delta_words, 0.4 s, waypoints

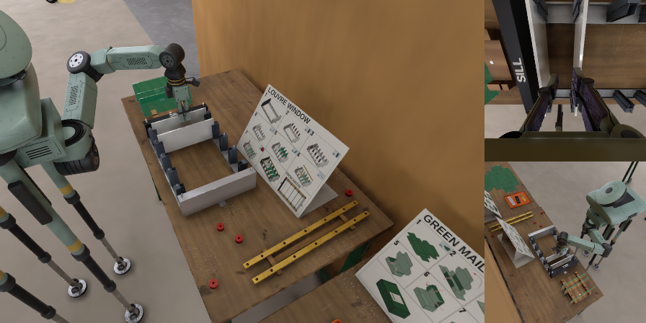R -236 718 942, 0 100 -1, 47 -1 -89, 24. Base. Camera 871, 0 72 69, 100 0 0

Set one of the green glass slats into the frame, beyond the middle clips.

R left 61 up 11 away 146 tipaway 0 B500500500
